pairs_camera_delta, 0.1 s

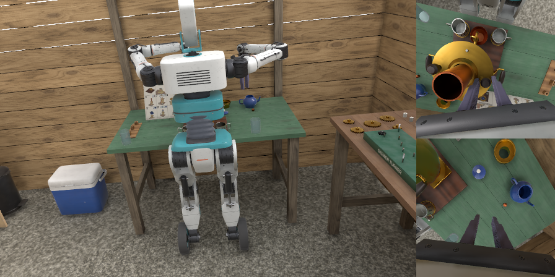R 249 -353 2135, 10 89 44, 73 -37 57, 35. L -118 -342 2056, 11 89 44, -93 24 -27, 35. Base. Camera 1619, -10 -89 -45

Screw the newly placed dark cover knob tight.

R: position x=+0 y=+0 z=+0 | L: position x=+0 y=+0 z=+0 rotation rx=-2.7 ry=-22.8 rz=-11.4 | base forward=+0 left=+0 turn_left=+0.0
